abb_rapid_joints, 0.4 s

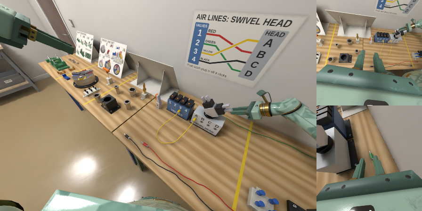R joints 57 53 -55 60 -84 66 -86, 600 -371 970, 45 60 -67, 80 -60 -1, 26. L joints 126 84 -85 115 -91 86 -29, 428 327 1332, 58 -49 -65, -65 -76 -1, 26. Torso joints 395. Base. Camera 128 11 1434, 70 10 -71, 14 -99 0
T_ROB_R: MoveAbsJ [56.6,52.7,-55.0,59.7,-83.9,66.2,-86.2], vmax, fine, tool0;
T_ROB_R: g_MoveTo 25.5;
T_ROB_L: MoveAbsJ [126.4,84.4,-84.8,114.7,-91.2,86.1,-29.4], vmax, fine, tool0;
T_ROB_L: g_MoveTo 25.5;
Set_torso [394.9];
Set_base [0.0,0.0,0.0];

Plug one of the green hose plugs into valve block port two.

T_ROB_R: MoveAbsJ [55.4,51.5,-54.8,57.7,-83.4,65.3,-87.9], vmax, fine, tool0;
Set_base [0.3,0.0,0.0];
